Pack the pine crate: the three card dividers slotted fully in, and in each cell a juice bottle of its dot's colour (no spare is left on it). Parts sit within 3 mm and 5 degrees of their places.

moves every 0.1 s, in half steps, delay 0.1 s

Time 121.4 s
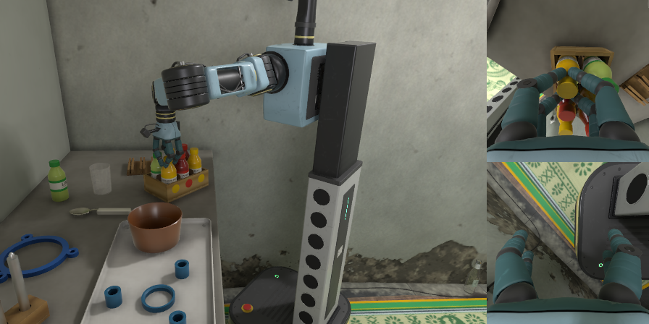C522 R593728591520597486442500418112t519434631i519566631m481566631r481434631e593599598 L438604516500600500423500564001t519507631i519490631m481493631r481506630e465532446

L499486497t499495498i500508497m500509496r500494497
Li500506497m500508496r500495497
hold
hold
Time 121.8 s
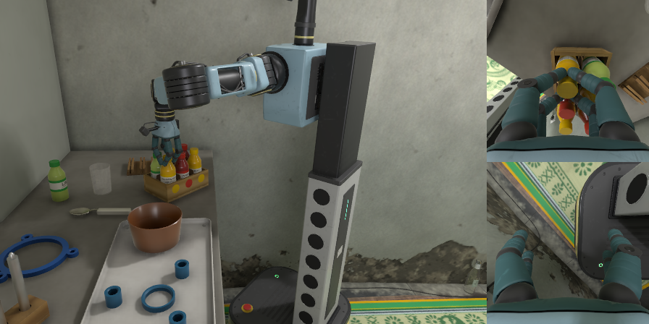C522 R593728591520597486442500418112t519434631i519566631m481566631r481434631e593599598 L438603515500600500423500564000t519507631i519491631m481493631r481506630e465532446

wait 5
L503498499
hold
hold
hold
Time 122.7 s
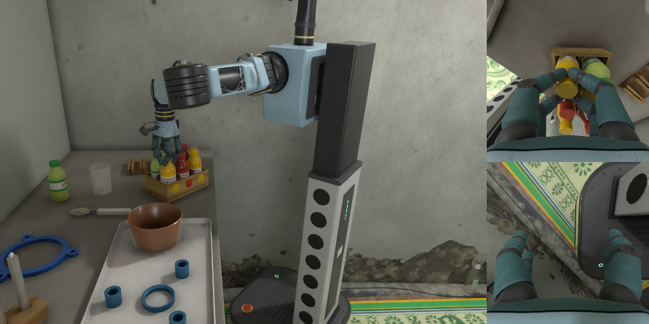C522 R593728591520597486442500418112t519434631i519566631m481566631r481434631e593599598 L438603515500600500423500564000t519507631i519491630m481493631r481506630e465532446

L502502501
L501506503
L501508503
L501506503
hold
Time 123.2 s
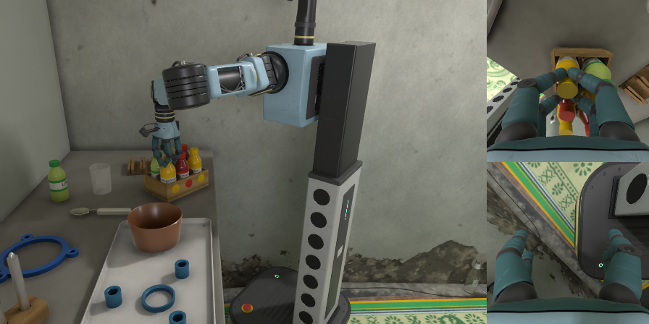C522 R593728591520597486442500418112t519434631i519566631m481566631r481434631e593599598 L438604515500600500423500564000t519507631i519491630m481493631r481506630e465532446

hold
hold
L502500501500498500500t499496498i500505497m500506497r500496498
Lt499502499i500500499m500500499r500502500
Lt499508500i500495500m500493500r500508501
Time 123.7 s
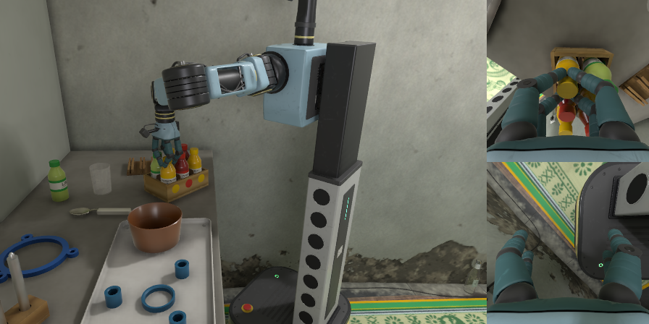C522 R593728591520597486442500418112t519434631i519566631m481566631r481434631e593599598 L438605515500600500423500564001t519507630i519490630m481493630r481506630e465532446

L502500501500498500500t499509501i500493501m500491501r500510501
L502498501t500509501i500493501m500491501r500510501
L502496501t500506501r500509501
L500482500m500498500r500505500
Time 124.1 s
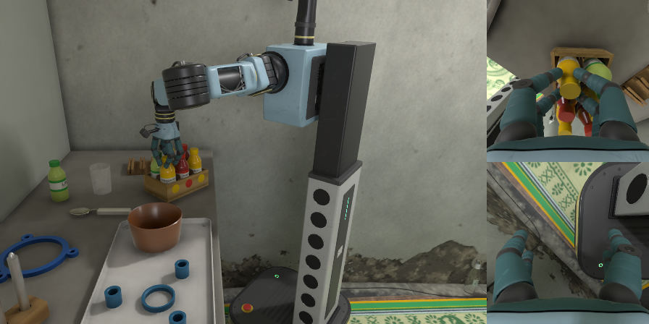C522 R593728591520597486442500418112t519434631i519566631m481566631r481434631e593599598 L438605515500600500422500563016t519516631i519484631m481485631r481515631e465532446

L499462502t500499500r500501500
L489442513r500498500
L475436527500502500500
L453462547
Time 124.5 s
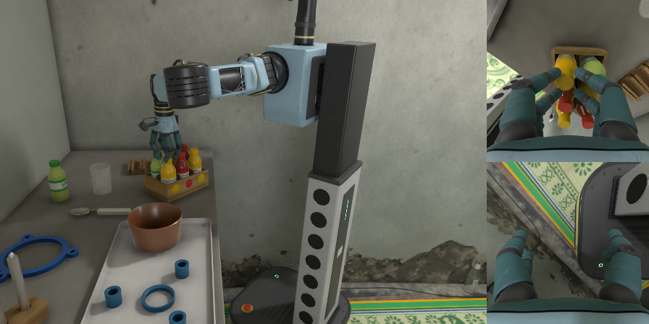C522 R593728591520597486442500418112t519434631i519566631m481566631r481434631e593599598 L437598516500600500422500563018t519517631i519483631m481483631r481518631e465531446

L441498557
L453536547
L473554527499502502500
L493552508
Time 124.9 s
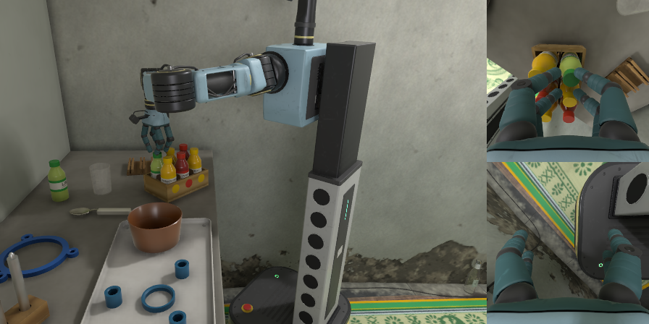C522 R593728591520597486442500418112t519434631i519566631m481566631r481434631e593599598 L428598524501600500423501564017t519516631i519483631m481483631r481517631e457535453

L502538501
L504522499
hold
L502502501
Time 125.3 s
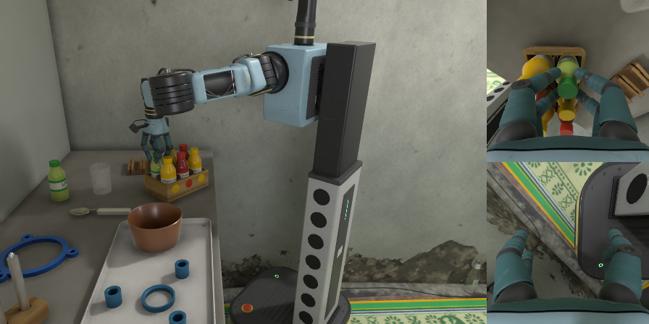C522 R593728591520597486442500418112t519434631i519566631m481566631r481434631e593599598 L428605525500600500423500564017t519516631i519483631m481483631r481517631e455537455

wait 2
Lt500495500i500505500m500505500r500495500
hold
Lt500495500m500505500r500495500
Lt500495500i500505500m500505500r500495500
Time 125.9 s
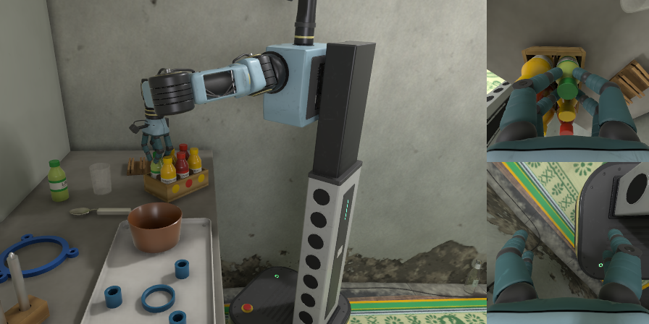C522 R593728591520597486442500418112t519434631i519566631m481566631r481434631e593599598 L428605525500600500423500564010t519512631i519487631m481487631r481513631e455537455

Lt500495500i500505500m500505500r500495500
Lt500495500i500505500m500505500r500495500
Lt500495500i500505500m500506500r500495500
Li500505500m500501500r500495500
